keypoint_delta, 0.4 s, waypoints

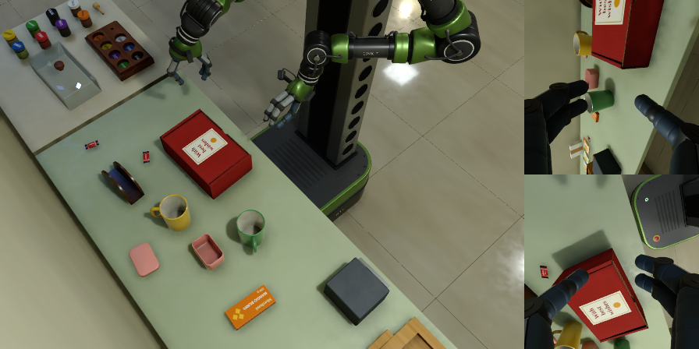R -235 1088 979, 0 100 -1, 93 0 38, 50, tips 0 -34 146, 12 33 147, -12 33 146. L 9 1120 835, -62 53 -57, 39 85 36, 51, tips 0 34 145, 12 -33 146, -12 -34 146. Base. Camera 1283, -2 86 51, 100 3 0

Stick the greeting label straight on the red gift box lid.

R498498503494501502503501504t500500500m500500500 L503498497501503501498495499t500500499i500500500m500500500 B500500500
